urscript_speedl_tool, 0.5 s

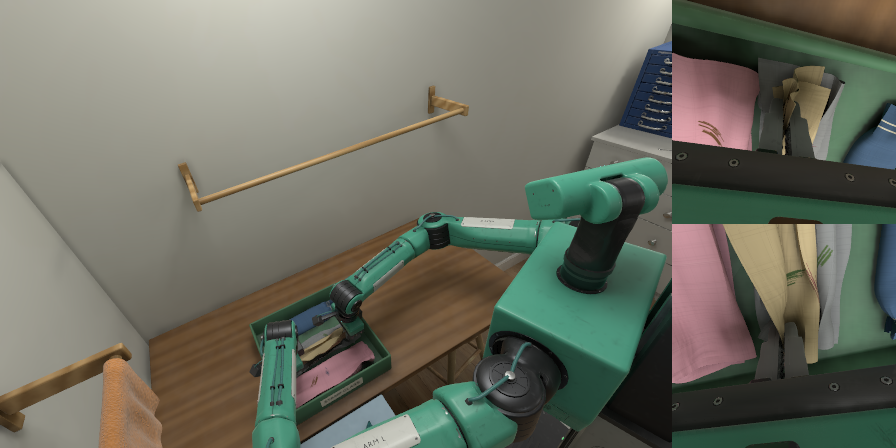R -81 917 641, -8 99 13, -51 -15 85, 3. L -252 918 536, -9 99 14, -51 -16 85, 4. Base. Camera 1730, -8 60 80, 99 13 0

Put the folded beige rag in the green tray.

speedl(in_tool([0.000, 0.011, 0.005, 0.00, 0.00, 0.00]), a=5) # right
rq_move(209) # right
speedl(in_tool([0.000, 0.010, 0.002, 0.00, -0.01, 0.00]), a=5) # left
rq_move(210) # left
set_base([0.000, 0.000, 0.000])
